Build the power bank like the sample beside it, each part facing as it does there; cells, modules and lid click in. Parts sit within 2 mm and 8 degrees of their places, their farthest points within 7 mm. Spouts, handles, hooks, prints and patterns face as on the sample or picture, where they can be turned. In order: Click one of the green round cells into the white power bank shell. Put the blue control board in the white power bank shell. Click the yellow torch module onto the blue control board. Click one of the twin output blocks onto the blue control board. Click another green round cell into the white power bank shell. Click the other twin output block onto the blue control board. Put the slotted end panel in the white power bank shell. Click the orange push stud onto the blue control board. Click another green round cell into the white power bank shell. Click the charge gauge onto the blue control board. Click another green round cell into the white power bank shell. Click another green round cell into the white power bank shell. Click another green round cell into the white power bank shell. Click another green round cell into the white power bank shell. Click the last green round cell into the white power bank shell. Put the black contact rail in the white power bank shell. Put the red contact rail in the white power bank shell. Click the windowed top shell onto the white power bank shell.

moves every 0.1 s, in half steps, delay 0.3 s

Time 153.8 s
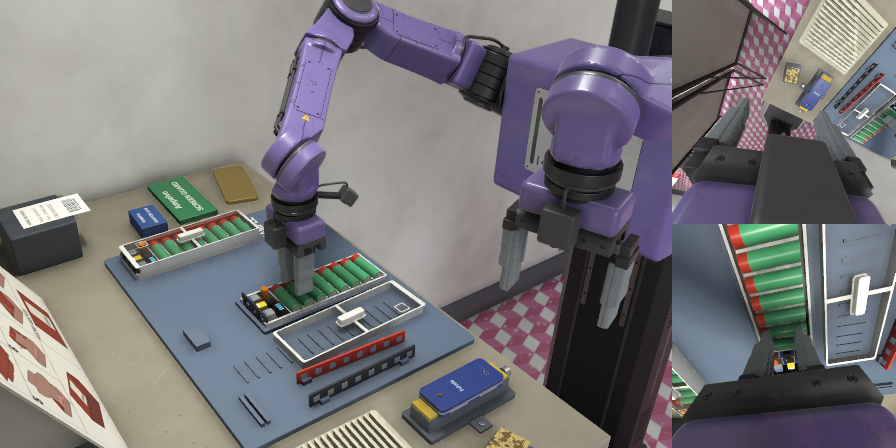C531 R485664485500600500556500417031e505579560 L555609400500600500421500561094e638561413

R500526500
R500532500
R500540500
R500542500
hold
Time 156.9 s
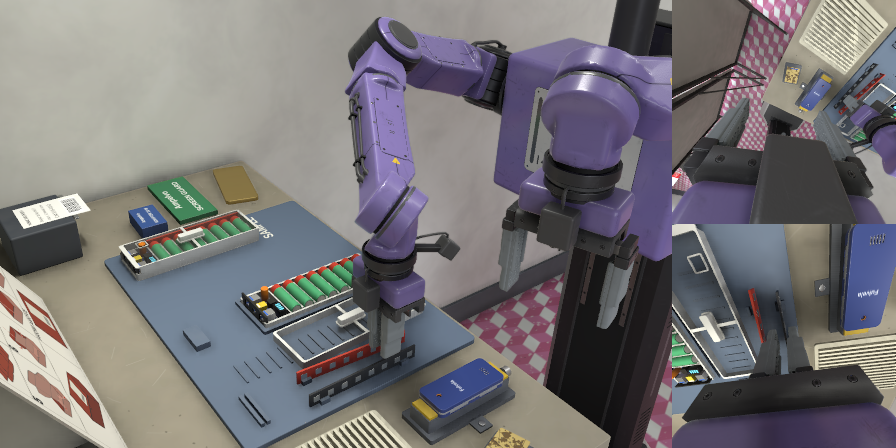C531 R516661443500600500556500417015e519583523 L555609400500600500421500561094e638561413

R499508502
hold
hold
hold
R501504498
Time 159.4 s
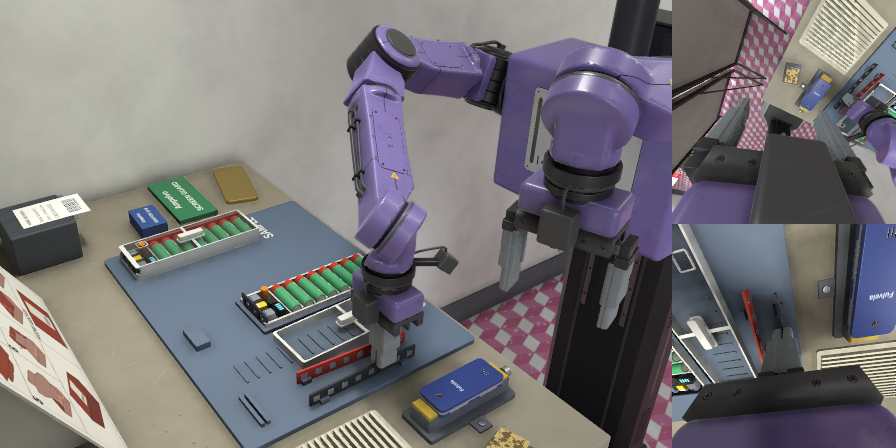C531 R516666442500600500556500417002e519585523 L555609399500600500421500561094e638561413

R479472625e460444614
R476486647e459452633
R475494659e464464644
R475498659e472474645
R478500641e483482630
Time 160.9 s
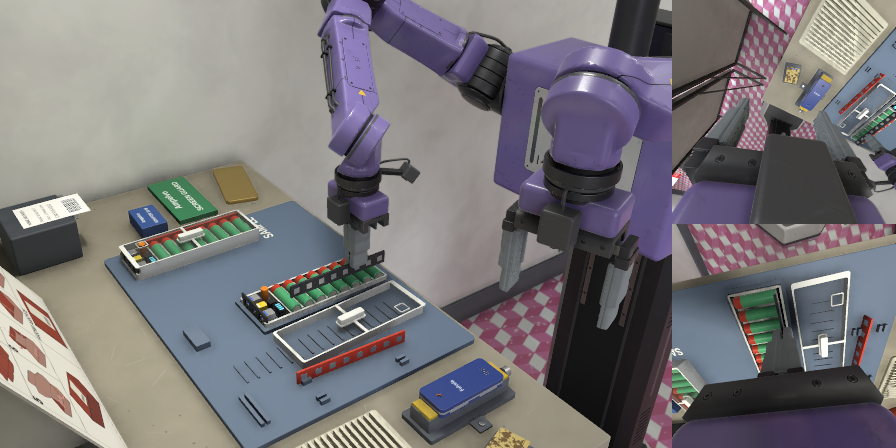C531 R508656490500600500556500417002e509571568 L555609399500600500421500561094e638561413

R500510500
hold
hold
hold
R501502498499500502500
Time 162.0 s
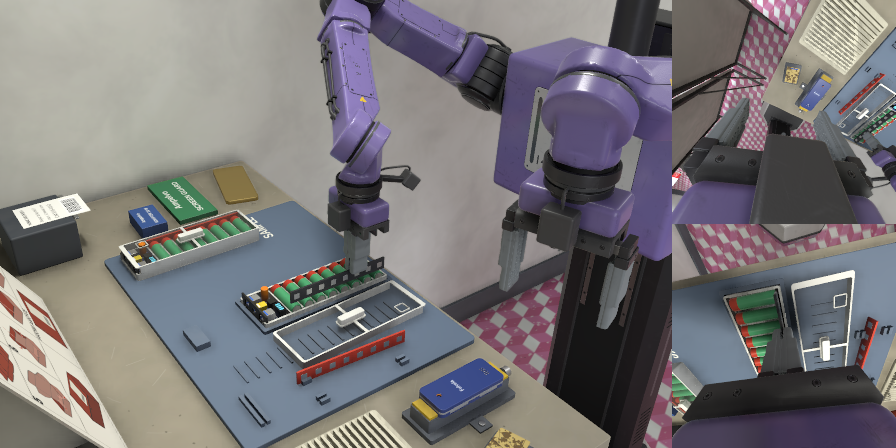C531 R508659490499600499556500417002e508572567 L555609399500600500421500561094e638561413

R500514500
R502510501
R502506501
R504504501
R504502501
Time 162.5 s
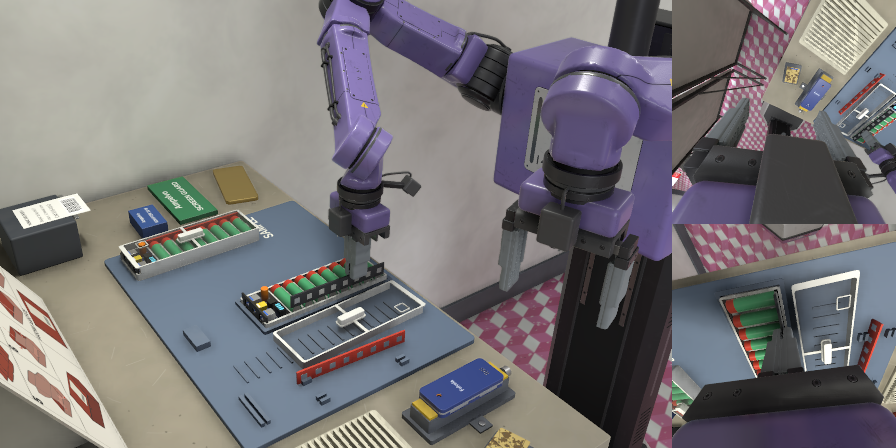C531 R508662490498600499556500417002e508573567 L555609399500600500421500561094e638561413

R504504501
R502506501
R500512500
R500514500502500497500
R500512500
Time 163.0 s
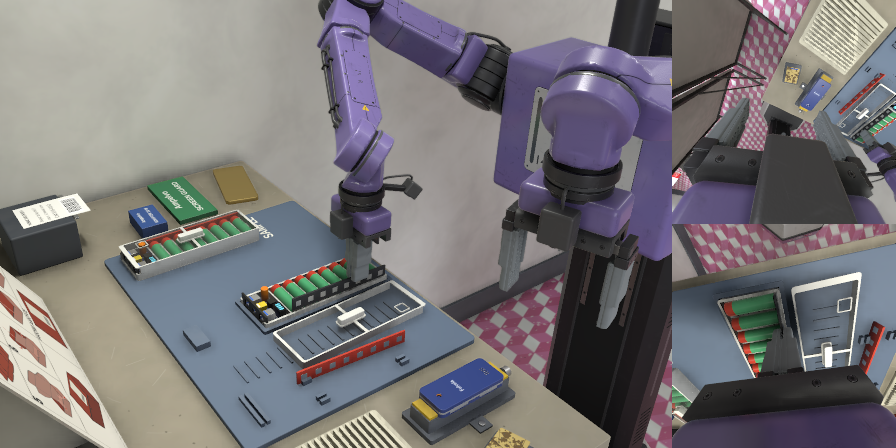C531 R509663490497600499556500417002e507573567 L555609400500600500421500561094e638561413

R500508500503500495500
R500504500
hold
R500502500
hold
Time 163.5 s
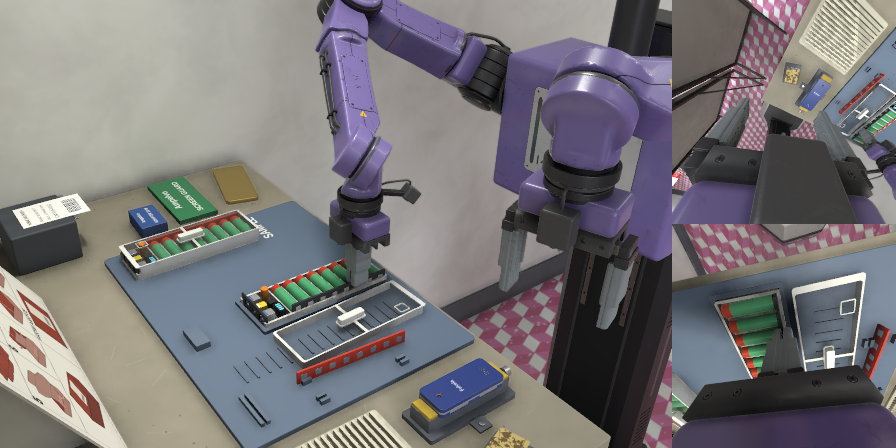C531 R509665490499600500556500417002e507574566 L555609399500600500421500561094e638561413

hold
R500502500500500500510
R500502500500500500507
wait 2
R500498500
R500494500
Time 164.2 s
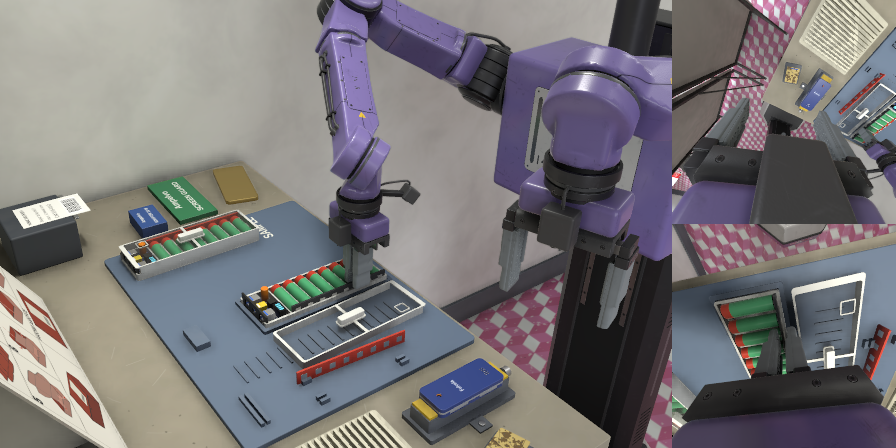C531 R509666490500600500556500417010e507574565 L555609399500600500421500561094e638561413

R501484488
R504474471498502499500
R507470439500504500500
R511478402500508500500
R515488373500510500507
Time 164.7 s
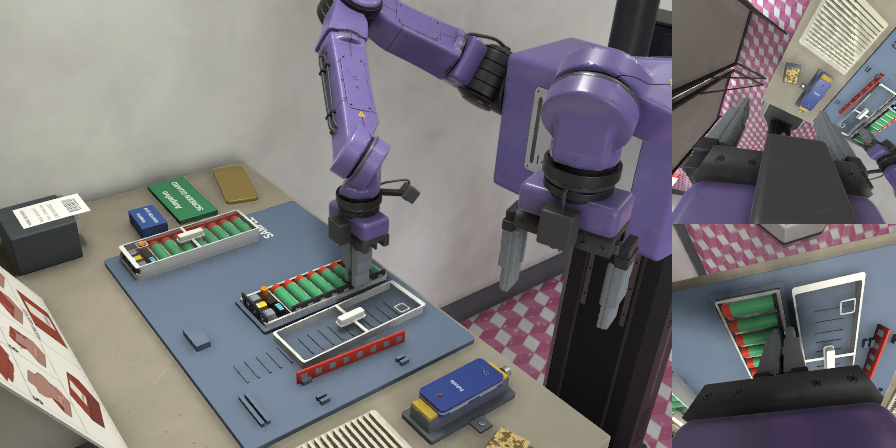C531 R509665490500600500556500417008e507574565 L555609399500600500421500561094e638561413

R517496352500510500500
R518498355497510500500
R516498374497508500500
R512498408497506500500
R507500446
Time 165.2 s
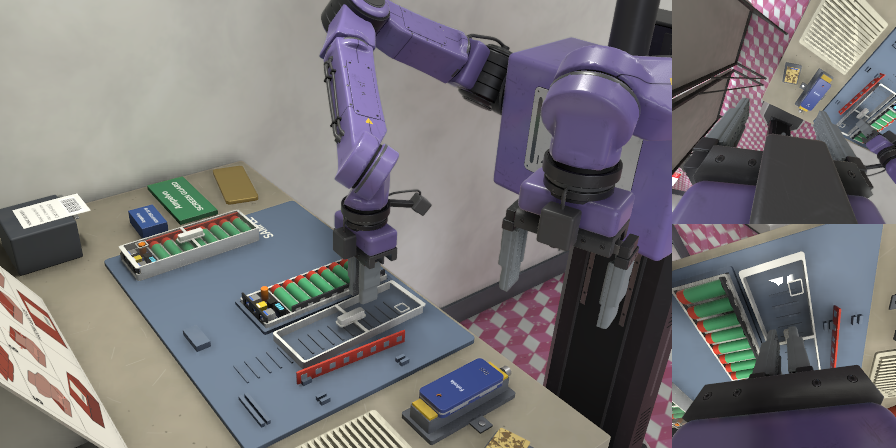C531 R511661470500600501552501415015e509575548 L555609399500600500421500561094e638561413

R501502474
hold
R500504497
R500508500
R500512500
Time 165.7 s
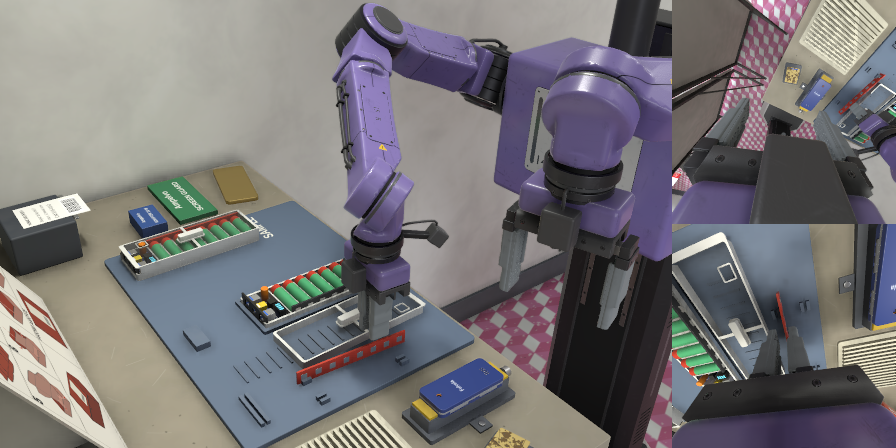C531 R513661452500600500548500413015e515580532 L555609399500600500421500561094e638561413

hold
R500506500
R500502500
hold
hold
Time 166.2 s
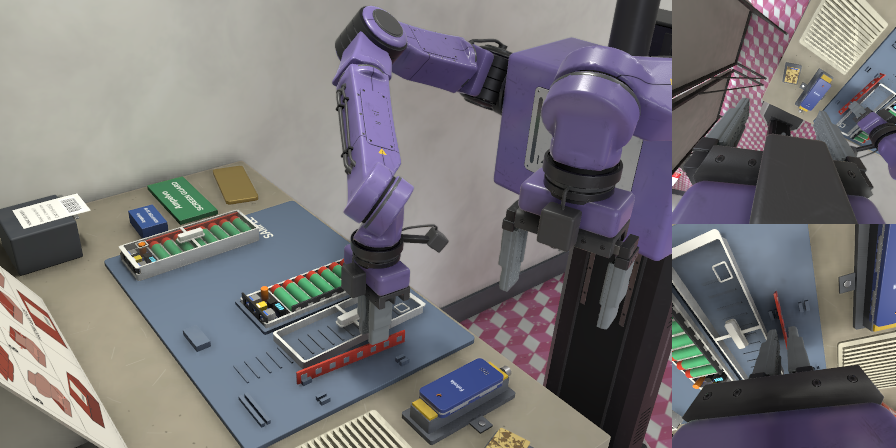C531 R513662452500600500548500413015e514581531 L555609399500600500421500561094e638561413

R500504500500498500500
R500508500500496500500
R500516500
R500520500
R499518502
R499512502
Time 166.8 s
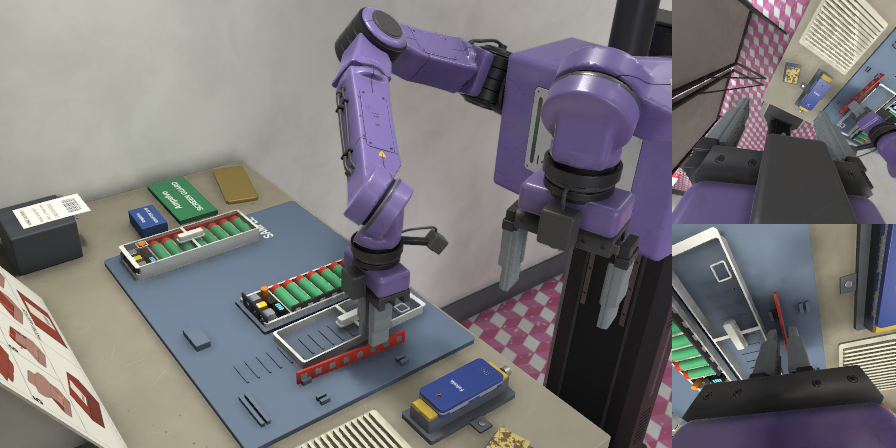C531 R513663452500600500550500413015e514581531 L555609399500600500421500561094e638561413

hold
R500502500
hold
R500500500500500500485
hold
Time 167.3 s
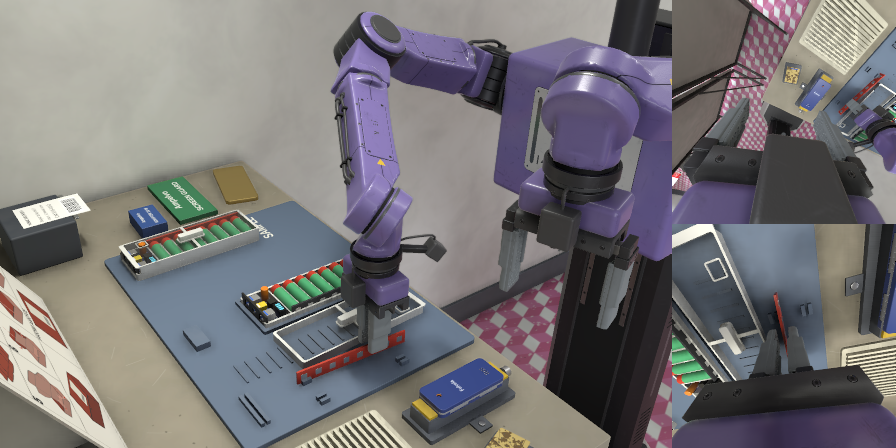C531 R513666452500600500550500413015e514583531 L555609399500600500421500561094e638561413

hold
hold
hold
hold
R500494500
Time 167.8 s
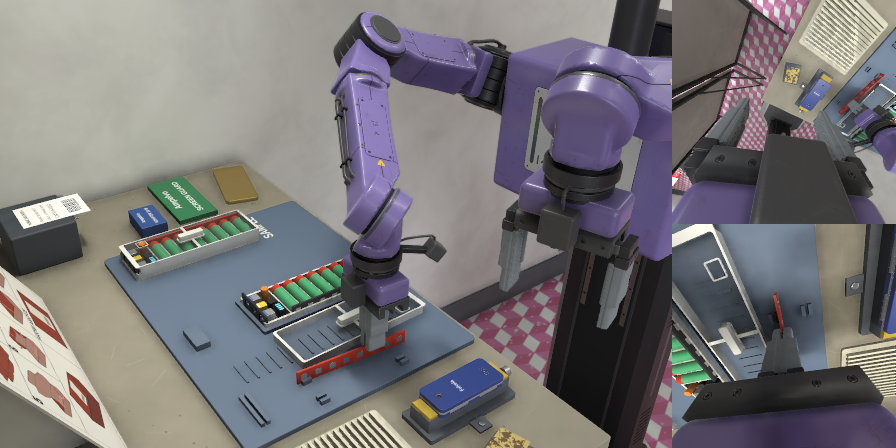C531 R513666452500600500550500413002e514583531 L555609399500600500421500561094e638561413

R500488500
R498470506
R494456518e502468521
R488446548500498500500
R479448578500496500500
R469460613
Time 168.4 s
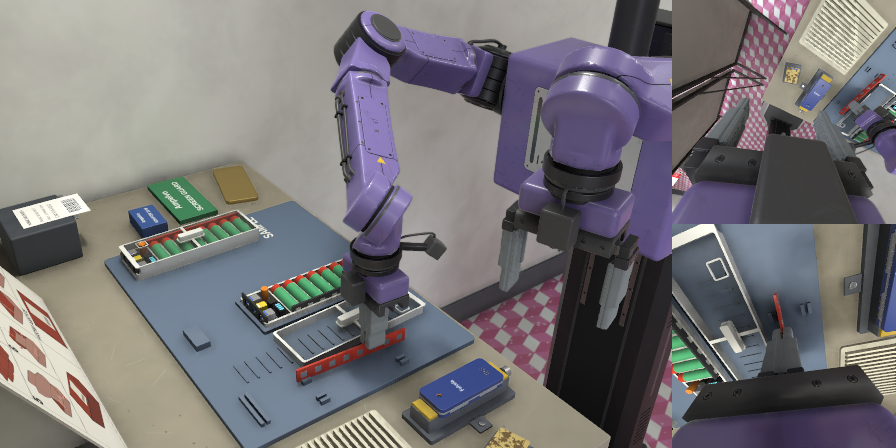C531 R513664452500600500550500413002e514581532 L555609399500600500421500561094e638561413

R462478635500494500500
R458490647503494500500
R459498653503494500500
R459500650503494500500
R461502644
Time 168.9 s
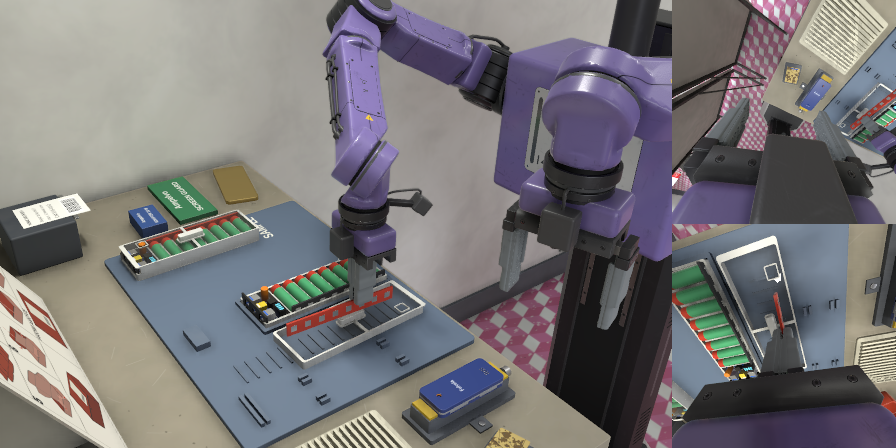C531 R507655471500600499552499415002e509573554 L555609399500600500421500561094e638561413

R468502620503494500500
R475502593
R486500557e509500549
R492500529e507496525
R497500510
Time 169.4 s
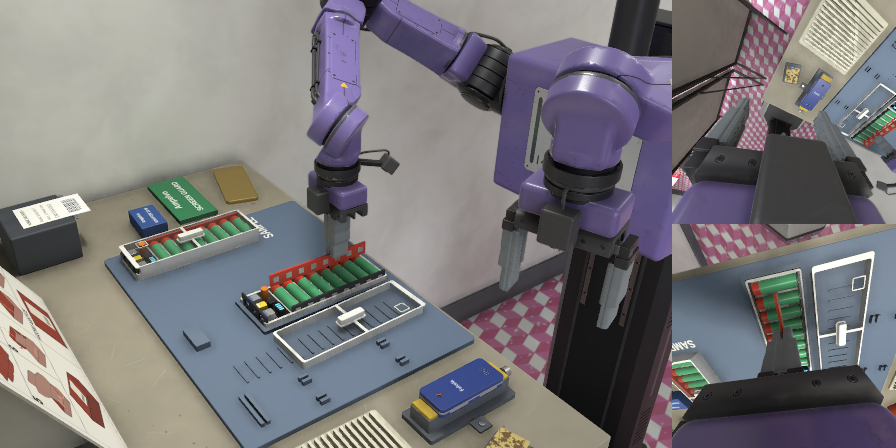C531 R500655497500600499555499417002e508573577 L555609400500600500421500561094e638561413

R499500502500500500500
R499504502
R500506500
R500512500
R500514500
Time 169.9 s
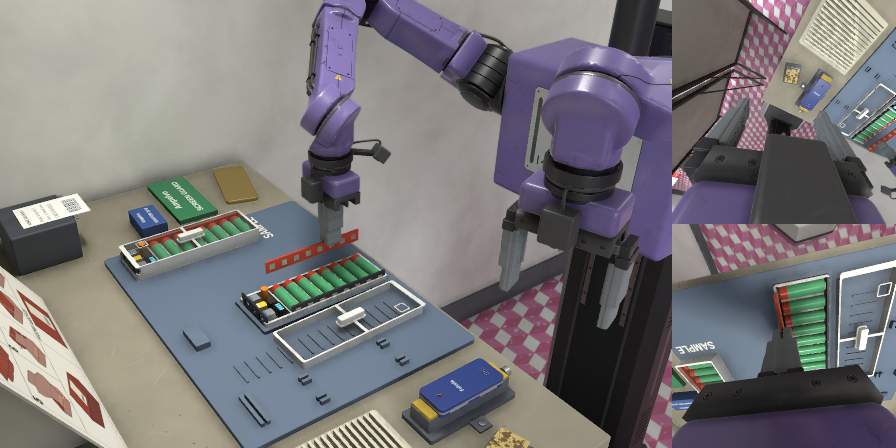C531 R498655504500600500556500417002e509572583 L555609399500600500421500561094e638561413

R500514500
R500510500
hold
hold
hold
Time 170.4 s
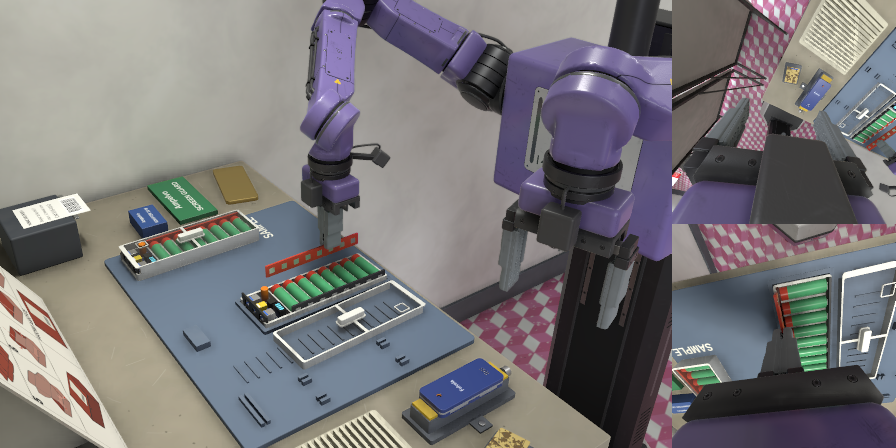C531 R498658504500600500556500417002e509573582 L555609399500600500421500561094e638561413

R502502501499500502500
R502504501498500503500
R503508502497500505500
R502508501
R502510501498500503500
R500512500
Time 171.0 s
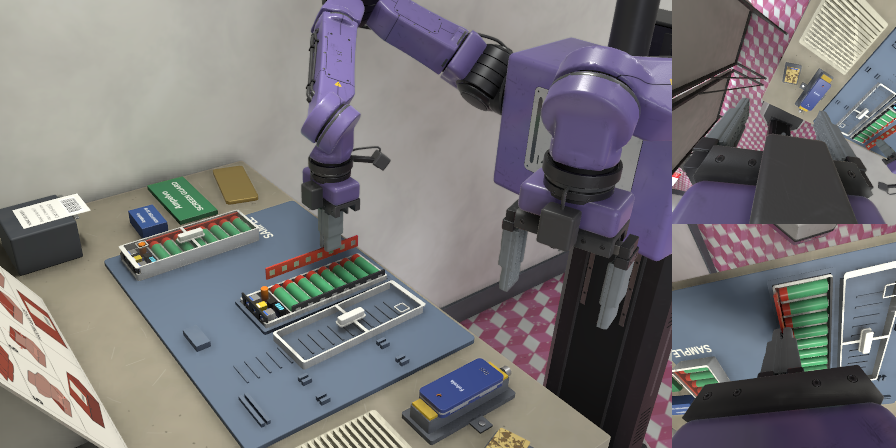C531 R498658504499600500556500417002e509574583 L555609399500600500421500561094e638561413

R500514500
R500514500
R500514500
R500512500
R502510501
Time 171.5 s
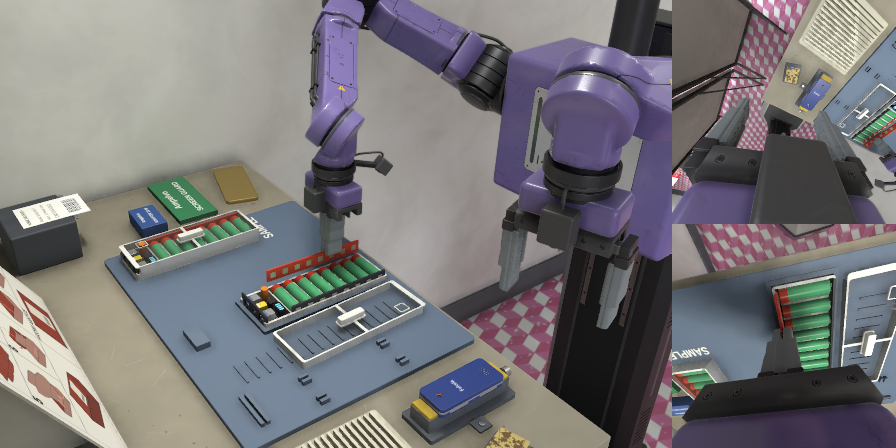C531 R498661505497600498556500417002e509574583 L555609399500600500421500561094e638561413

hold
R503504502
R502502504
R502504504
R500508503
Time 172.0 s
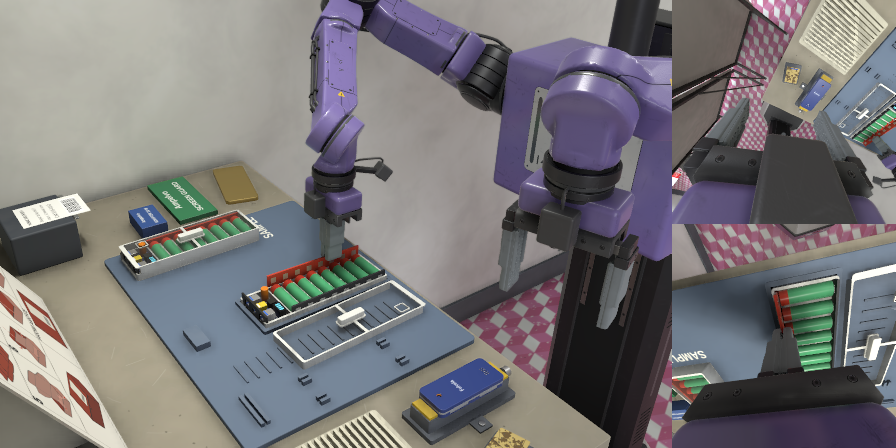C531 R499663505497600498556500417002e508575583 L555609400500600500421500561094e638561413

R502512501501500498500
R500514500502500497500
R500512500503500495500
R501508498
R501504498
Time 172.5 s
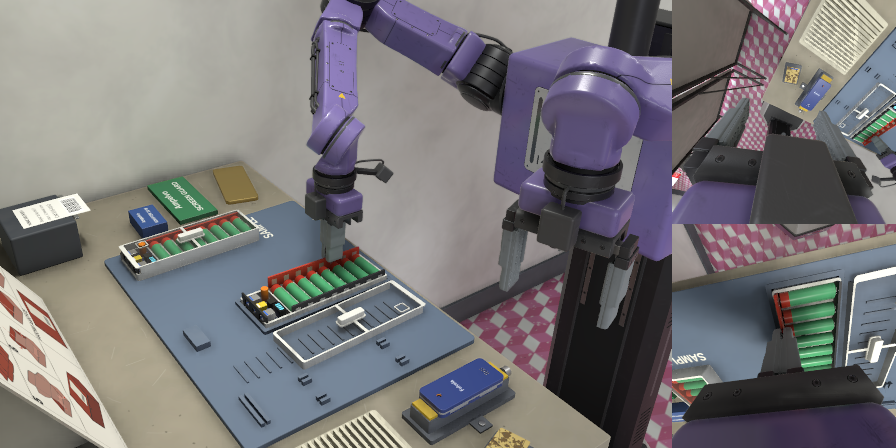C531 R499664505498600498556500417002e508576583 L555609399500600500421500561094e638561413

R501504498501500498500
hold
hold
hold
R500502500500500500510
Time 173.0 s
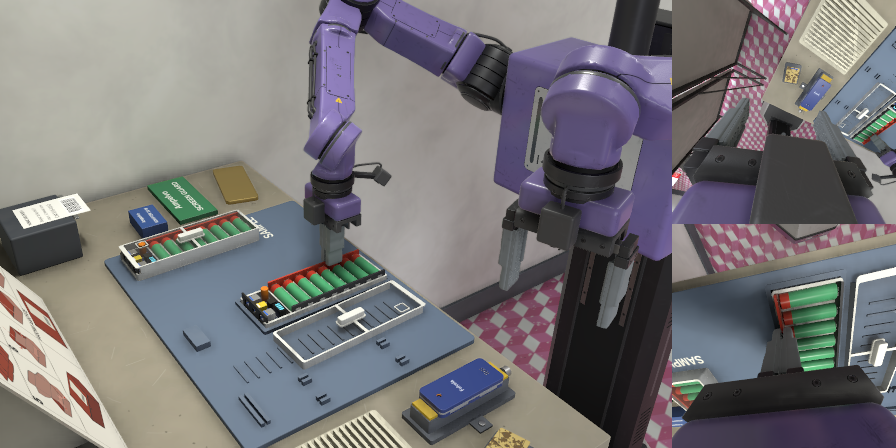C531 R499665505499600499556500417002e507576581 L555609400500600500421500561094e638561413

R500500500500500500507
R501496498
R501490496
R504480481
R506474460500498500500
R513476423
R519486391500498500517
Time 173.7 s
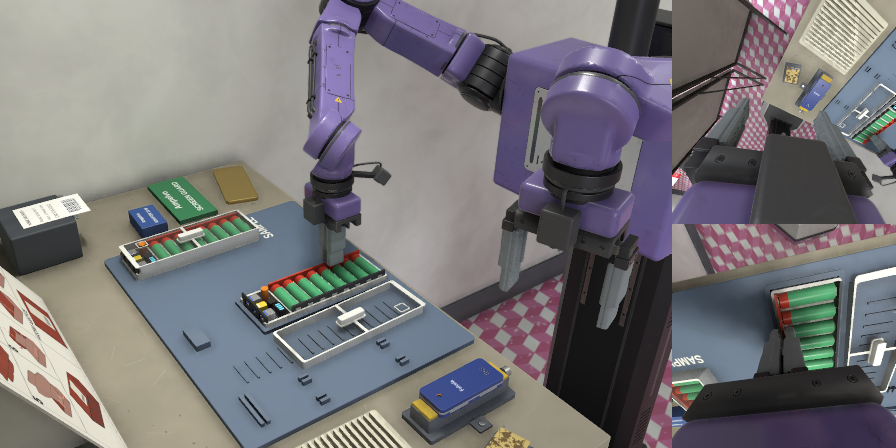C531 R499664504500600500556500417008e507576581 L555609400500600500421500561094e638561413

R525494363500498500500
R528498355500496500500
R525500368
R522500393
R513500430
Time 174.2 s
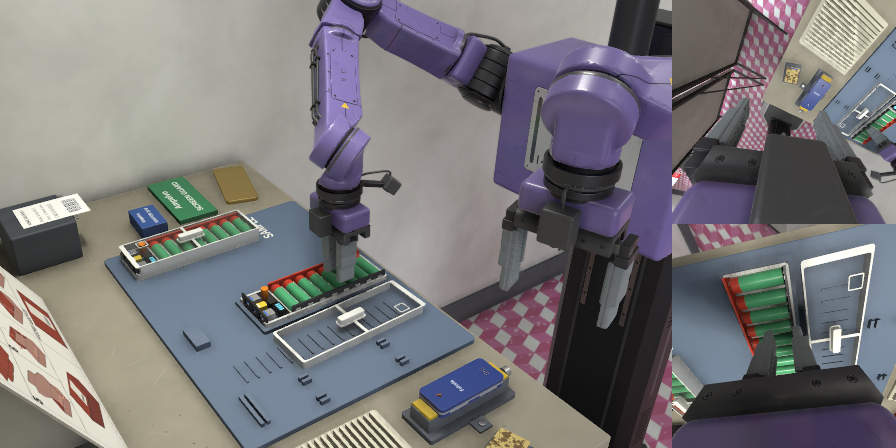C531 R502661483500600501557501418025e507575560 L555609399500600500421500561094e638561413

R507498463
R500500486
R501502496
R500508500
R500510500
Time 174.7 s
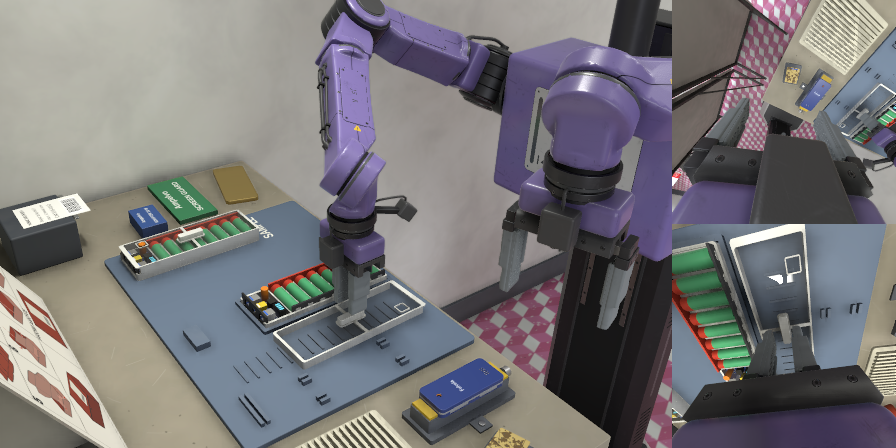C531 R505661468500600500558500419025e509577547 L555609399500600500421500561094e638561413

R500512500
hold
hold
hold
hold
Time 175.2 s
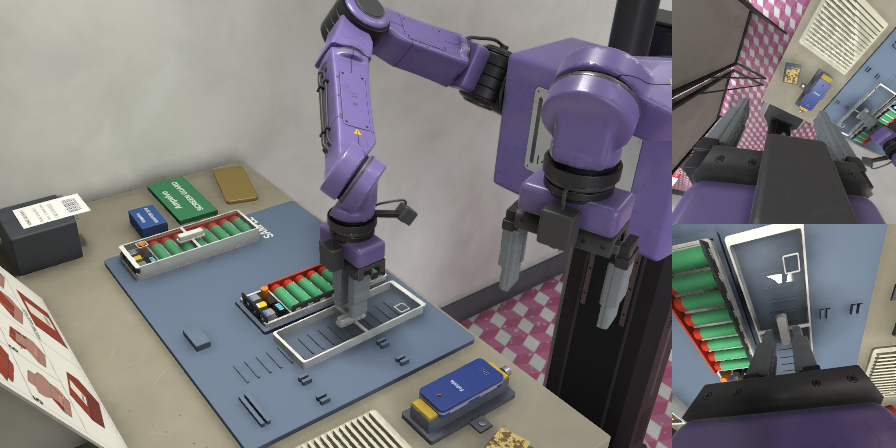C531 R505663468500600500558500419025e508578546 L555609399500600500421500561094e638561413

R503504502500498500500
R505508503
R504516505
R502520504
R502518501
R500512500
hold
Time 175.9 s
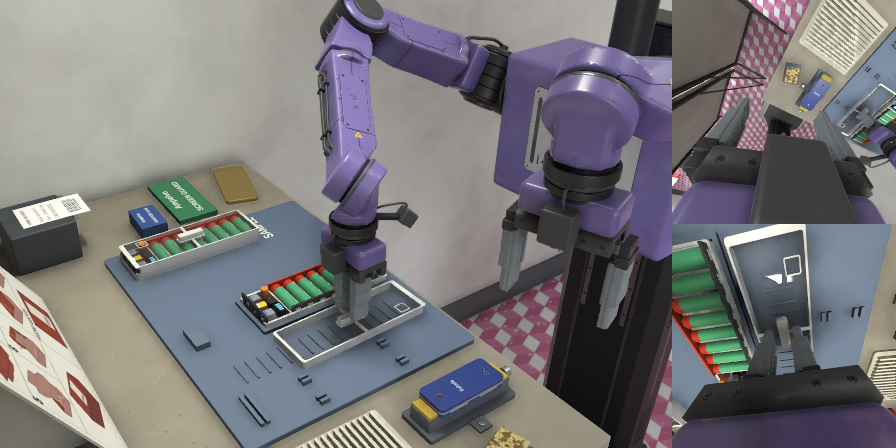C531 R506665469500600500559500419025e508578546 L555609400500600500421500561094e638561413

R500502500500500500475
hold
hold
hold
hold
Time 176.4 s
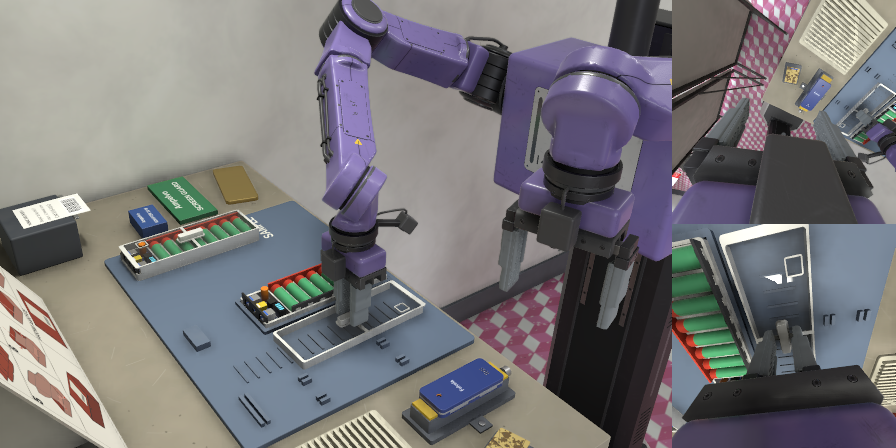C531 R506667469500600500559500419025e508579546 L555609399500600500421500561094e638561413

R500494500
R500488500
R499470502500504500500
R498454503500510500500
R495446507500528500500
R493452510500546500500
R490468515500566500500e507478515
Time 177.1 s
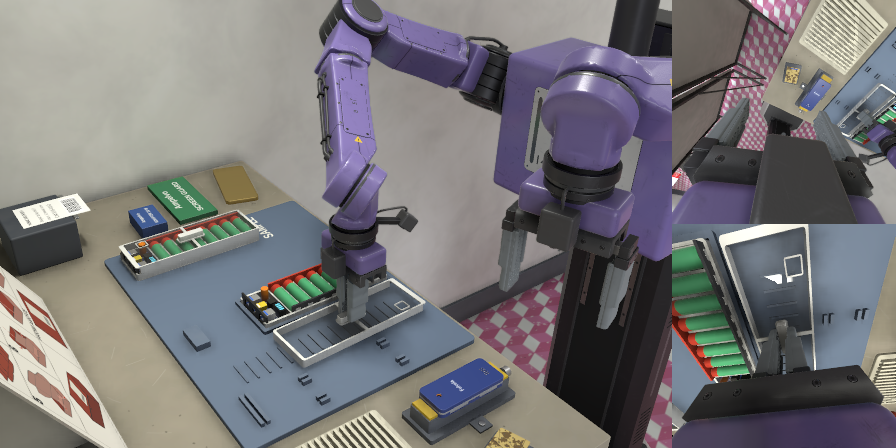C531 R506665469500600500559500419011e508579546 L555609399500600500421500561094e638561413

R487484518500578500500e504484515
R486494520500586500500e502488514
R488498521500588500500e501492516
R488500521500588500500
R486500520500588500500
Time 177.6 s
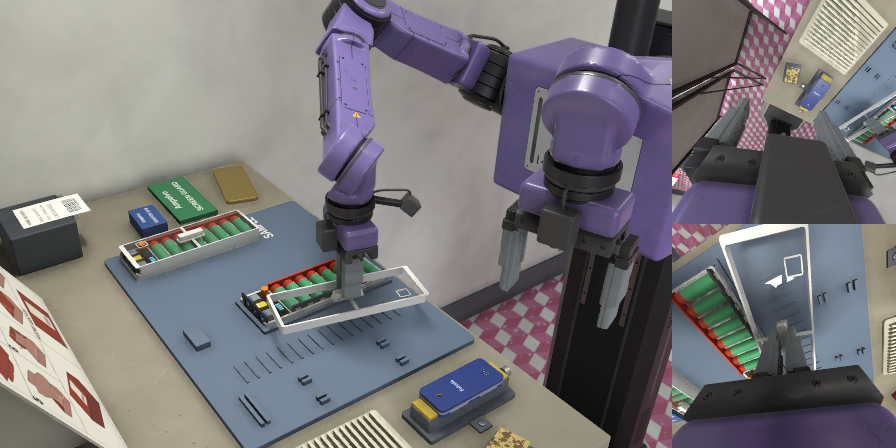C531 R504657471500600500529500404011e509574550 L555609399500600500421500561094e638561413

R486500520500588500500
R486500520500588500500
R488500521500588500500
R488498521500588500500
R488498521500588500500
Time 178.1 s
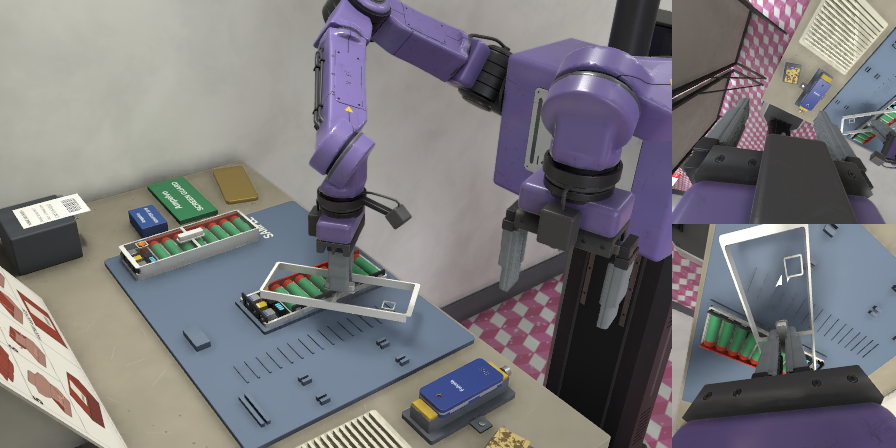C531 R501657475500600500461500408011e509572554 L555609399500600500421500561094e638561413

R485498521500588500500
R485500521502588501500e503490512
R486500520500588500500e503490510
R486500520500588500500
R486500520500588500500
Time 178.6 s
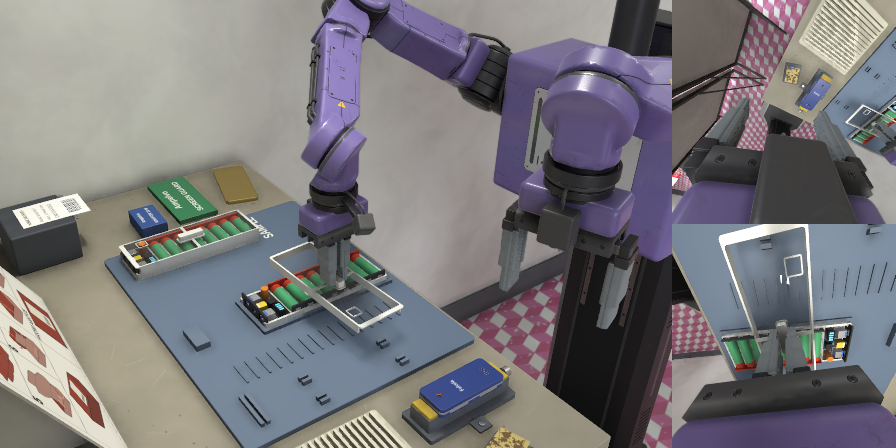C531 R499656479500600500418500443011e509572557 L555609400500600500421500561094e638561413

R488500521500590500500
R488500521502590501500
R488500521500590500500
R486498520500588500500
R486498520500588500500
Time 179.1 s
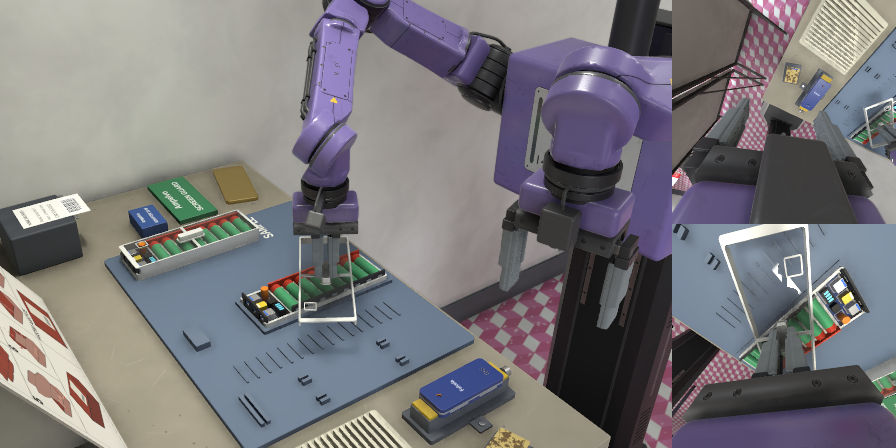C531 R496657483500600500400500503011e509570560 L555609399500600500421500561094e638561413

R486500520502584501500
R488500516502576501500e505490506
R491500513500562500500e505490506
R494498508500542500500
R498500506
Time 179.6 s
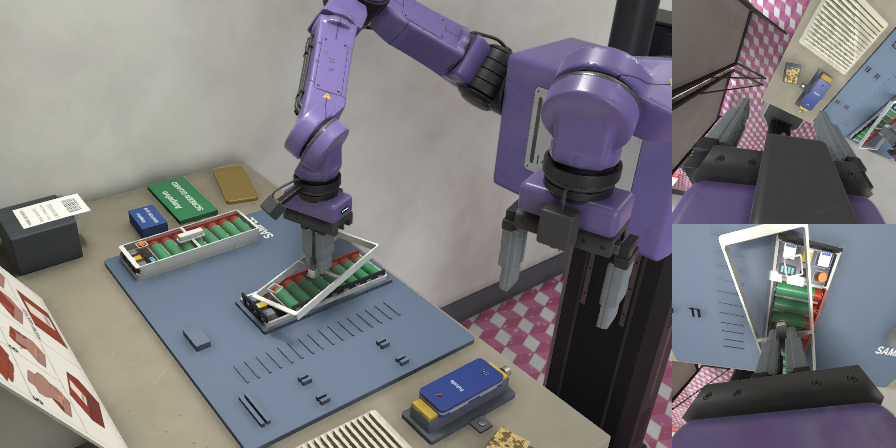C531 R493657487500600500421500562011e510569563 L555609400500600500421500561094e638561413

R498500503500508500500
R499504502
R500506500500502500500
R500510500
R500510500
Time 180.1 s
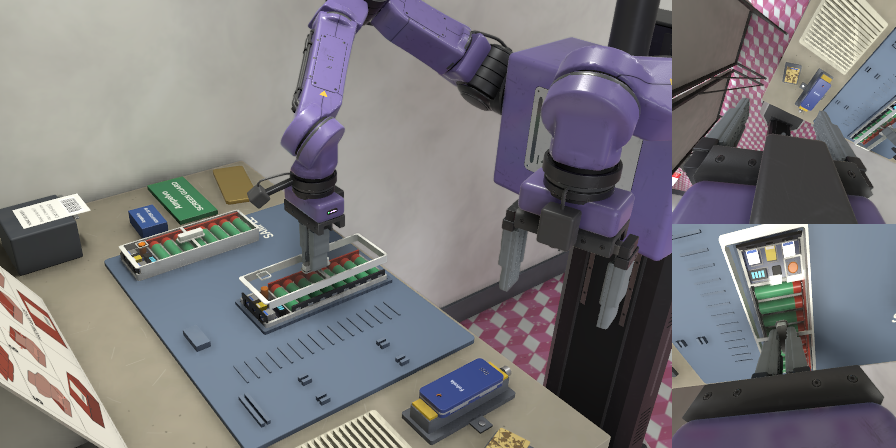C531 R492657489500600500443500582011e510568564 L555609400500600500421500561094e638561413

R500508500
hold
hold
hold
R502502501
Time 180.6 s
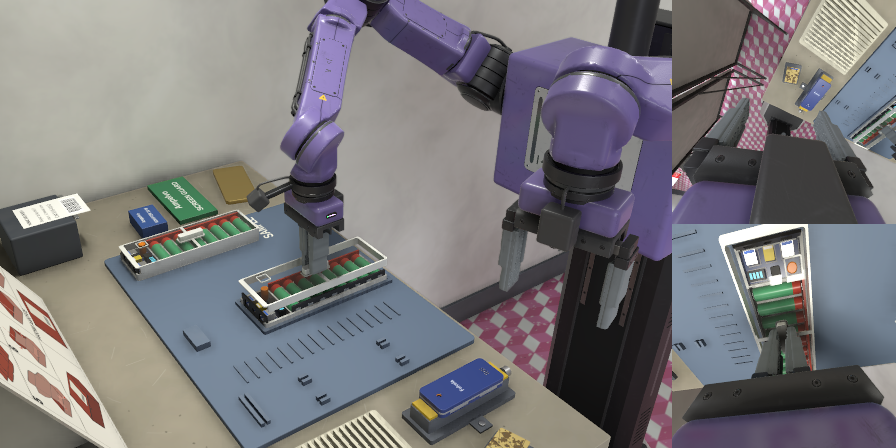C531 R492658489500600500444500583011e510569563 L555609399500600500421500561094e638561413

R500506503
R500510503
R500514503
R502516501
R502516501
R500516500
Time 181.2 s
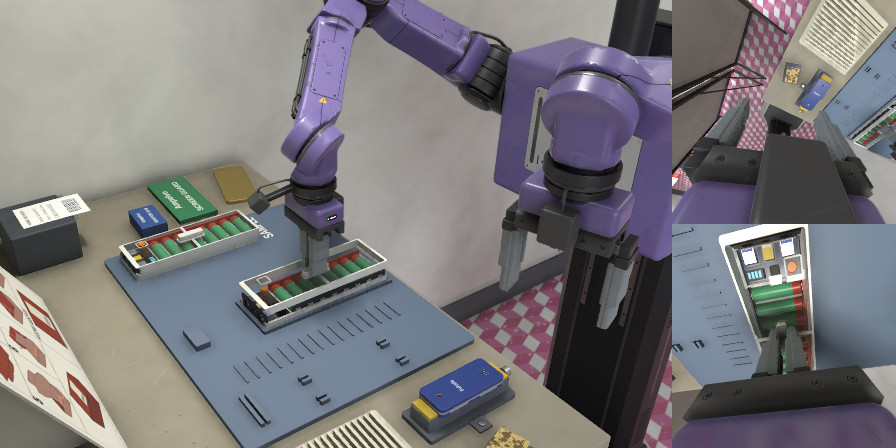C531 R492660489500600500444500583011e510569563 L555609400500600500421500561094e638561413

R500516500
R500520500
R500526500
R500534500
R500542500
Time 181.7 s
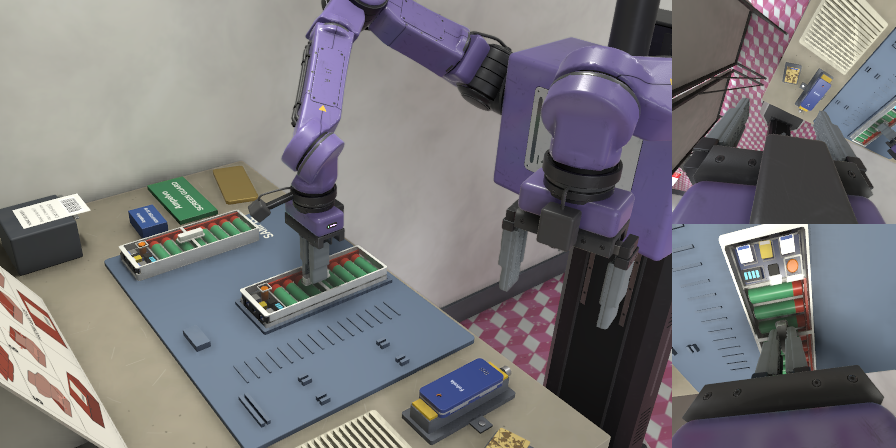C531 R492663489500600500444500583011e509570563 L555609399500600500421500561094e638561413

R500542500
hold
hold
hold
hold
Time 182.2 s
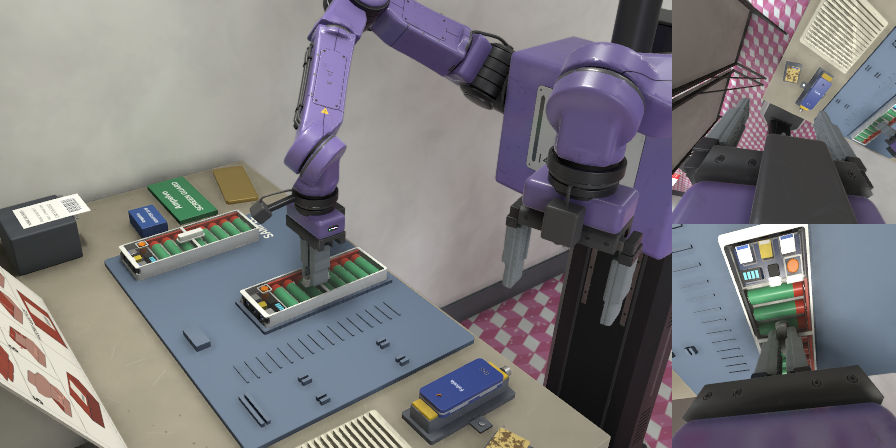C531 R492664489499600500444500583012e508571562 L556608400500600500421500561094e638561413

R499520502
R499504502
R500502500
R500500500
hold
R500502500501500498510
R500502500501500498506
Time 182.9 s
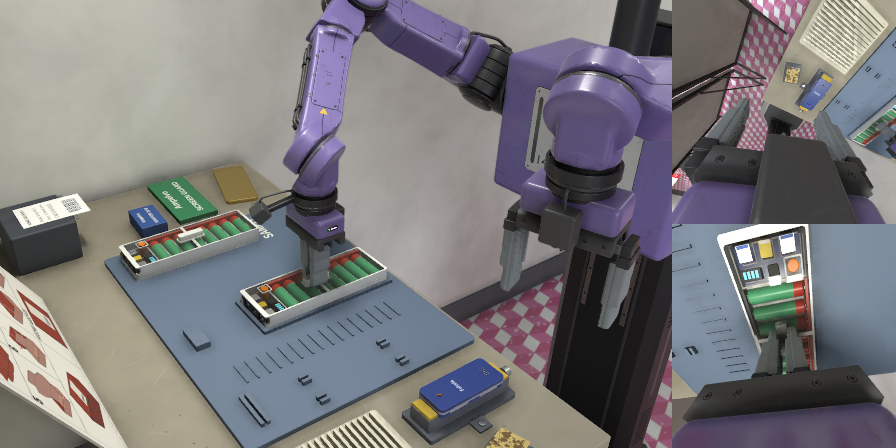C531 R492664489500600500444500583011e509571563 L555609399500600500421500561094e638561413

R500500500
R500498500
R500492500
R500478500
R502460501
